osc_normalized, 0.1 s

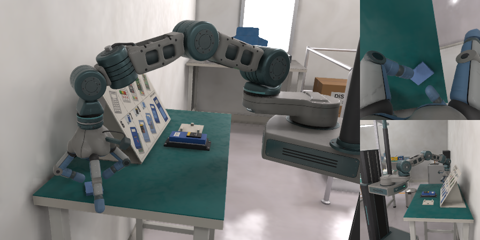R 459 535 14, 2 -2 -100, 61 79 0, 40, tips 0 -30 128, 124 0 138, 0 30 128, -124 0 138. Base. Camera -94 1029 429, 50 -81 -32, -84 -54 3

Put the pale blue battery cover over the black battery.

[0.008, 0.006, -0.039, 0.000, 0.000, 0.000, 0.49, 0.000, 0.000, 0.000, 0.000, 0.000, 0.000, 0.000, 0.000, 0.000, 0.000, 0.000, 0.000, 0.000, 0.000, 0.000]
